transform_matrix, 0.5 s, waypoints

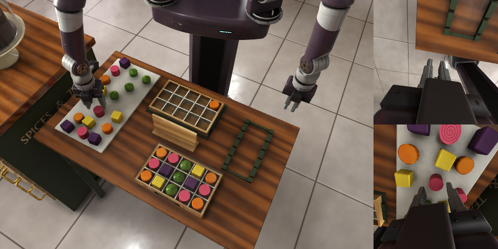R 427 -364 69, 0 1 -100, 23 -97 -1, 49. L 291 353 113, 1 0 -100, -26 -97 0, 16. Base. Camera 952 122 939, -51 -12 -85, -24 97 0
right matrix: 0.974 0.227 -0.003 0.427 0.227 -0.974 0.011 -0.364 -0.001 -0.012 -1.000 0.069; gripper: 0.049
left matrix: 0.966 -0.257 0.007 0.291 -0.257 -0.966 0.002 0.353 0.006 -0.004 -1.000 0.113; gripper: 0.016
base: 0.000 0.000 0.000

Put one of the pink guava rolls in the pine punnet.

right matrix: 0.974 0.227 0.000 0.429 0.227 -0.974 0.005 -0.365 0.001 -0.005 -1.000 0.065
left matrix: 0.966 -0.257 0.006 0.291 -0.257 -0.966 0.002 0.353 0.006 -0.004 -1.000 0.113
